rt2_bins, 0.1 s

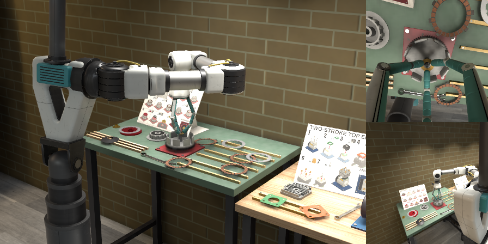R 494 -200 82, 0 -1 -100, -51 -86 0, 17, tips 0 -14 199, 14 8 199, -13 8 199. Camera -1306 -1213 827, 83 46 -32, 48 -88 -1

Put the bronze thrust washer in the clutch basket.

0 128 128 124 128 128 128 251 128 128 128 128 128 128 128 128 128
